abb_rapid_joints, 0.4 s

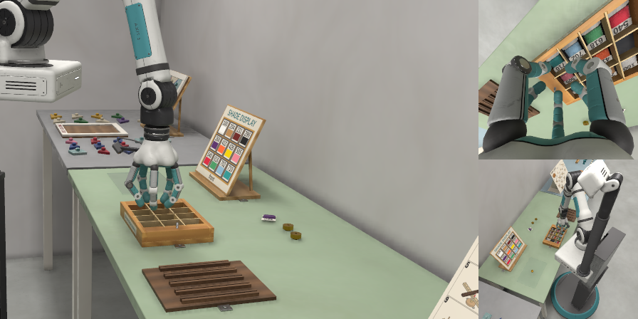R joints 29 41 123 0 16 -49, 421 -197 954, 0 0 -100, 94 34 0, 48, tips 0 -32 146, 30 -10 146, 19 26 147, -19 26 147, -30 -10 146. Torso joints 878. Base. Camera 557 -1705 1394, 4 98 -21, 100 -3 6
MoveAbsJ [28.7,41.4,122.7,0.3,15.9,-48.7], vmax, fine, tool0;
g_MoveTo 48.5;
Set_thumb [0.0,-32.5,146.2];
Set_index [30.4,-10.0,146.2];
Set_middle [18.8,26.2,146.8];
Set_ring [-18.8,25.9,146.8];
Set_little [-30.3,-9.9,146.3];
Set_torso [877.9];
Set_base [0.0,0.0,0.0];

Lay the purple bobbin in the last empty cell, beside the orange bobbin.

MoveAbsJ [29.0,41.5,122.5,0.6,16.1,-49.2], vmax, fine, tool0;
g_MoveTo 49.0;
Set_thumb [0.0,-31.8,146.3];
Set_index [30.1,-9.9,146.1];
Set_middle [19.2,25.7,146.9];
Set_ring [-18.9,26.2,146.9];
Set_little [-30.5,-9.7,146.4];
Set_base [5.1,-55.4,0.2];
